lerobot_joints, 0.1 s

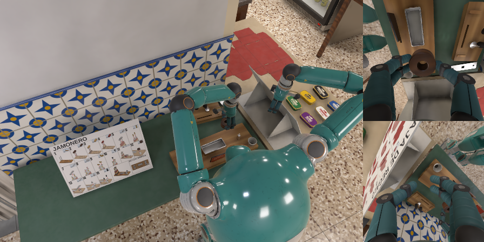R joints 131 102 -112 129 -68 81 93, 323 -321 287, 3 5 -100, -69 72 2, 26, tips 0 -22 145, 12 21 147, -12 21 146. L joints 124 19 -100 86 -61 67 73, 385 -108 206, 0 0 -100, 99 -15 0, 45, tips 0 30 145, 12 -31 146, -12 -32 146. Torso joints 482. Base. Camera -244 409 1336, 53 -23 -82, -41 -91 -1
{"right_j1.pos": 131.0, "right_j2.pos": 102.4, "right_j3.pos": -111.8, "right_j4.pos": 129.1, "right_j5.pos": -68.3, "right_j6.pos": 81.2, "right_j7.pos": 92.9, "right_grip.pos": 21, "right_thumb_x.pos": 0.0, "right_thumb_y.pos": -22.2, "right_thumb_z.pos": 145.0, "right_index_x.pos": 11.5, "right_index_y.pos": 20.9, "right_index_z.pos": 146.6, "right_middle_x.pos": -11.5, "right_middle_y.pos": 20.8, "right_middle_z.pos": 146.4, "left_j1.pos": 123.9, "left_j2.pos": 19.0, "left_j3.pos": -100.5, "left_j4.pos": 85.7, "left_j5.pos": -60.8, "left_j6.pos": 66.7, "left_j7.pos": 73.1, "left_grip.pos": 35, "left_thumb_x.pos": 0.0, "left_thumb_y.pos": 30.3, "left_thumb_z.pos": 145.0, "left_index_x.pos": 11.5, "left_index_y.pos": -31.3, "left_index_z.pos": 146.4, "left_middle_x.pos": -11.5, "left_middle_y.pos": -31.7, "left_middle_z.pos": 146.4, "t1.pos": 481.8, "forward.pos": 0.0, "left.pos": 0.0, "turn_left.pos": 0.0}

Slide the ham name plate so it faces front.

{"right_j1.pos": 130.0, "right_j2.pos": 92.9, "right_j3.pos": -112.4, "right_j4.pos": 131.1, "right_j5.pos": -67.5, "right_j6.pos": 72.8, "right_j7.pos": 91.6, "right_grip.pos": 20, "right_thumb_x.pos": 0.0, "right_thumb_y.pos": -22.3, "right_thumb_z.pos": 145.0, "right_index_x.pos": 11.5, "right_index_y.pos": 21.1, "right_index_z.pos": 146.5, "right_middle_x.pos": -11.5, "right_middle_y.pos": 20.5, "right_middle_z.pos": 146.3, "left_j1.pos": 124.4, "left_j2.pos": 28.7, "left_j3.pos": -101.6, "left_j4.pos": 91.1, "left_j5.pos": -60.2, "left_j6.pos": 67.8, "left_j7.pos": 73.5, "left_grip.pos": 24, "left_thumb_x.pos": 0.0, "left_thumb_y.pos": 4.9, "left_thumb_z.pos": 136.1, "left_index_x.pos": 11.5, "left_index_y.pos": -10.5, "left_index_z.pos": 140.6, "left_middle_x.pos": -11.5, "left_middle_y.pos": -9.8, "left_middle_z.pos": 140.5, "t1.pos": 481.8, "forward.pos": 0.0, "left.pos": 0.0, "turn_left.pos": 0.0}
